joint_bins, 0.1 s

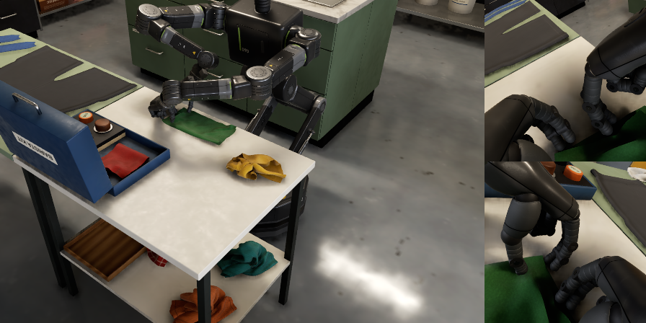R joints 109 24 -110 124 59 -100 155, 453 -97 17, 19 13 -97, 65 -76 2, 36, tips 15 20 124, 24 71 126, 6 72 125, -10 40 66, -21 39 59. L joints 93 2 -88 50 123 -71 -49, 531 -102 17, -26 -2 -97, 6 100 -4, 30, tips 15 -24 124, 24 -69 125, 7 -69 125, -10 -40 66, -21 -39 59. Torso joints 181. Base. Camera 1666 1048 1044, -65 -45 -61, -59 81 3

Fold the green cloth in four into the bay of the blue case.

128 127 128 128 128 127 129 74 128 129 128 128 126 128 128 127 128 128 128 128 128 128 128 128 129 128 129 128 128 128 60 128 126 128 128 129 128 128 129 128 128 128 128 128 128 128 128 128 128 128
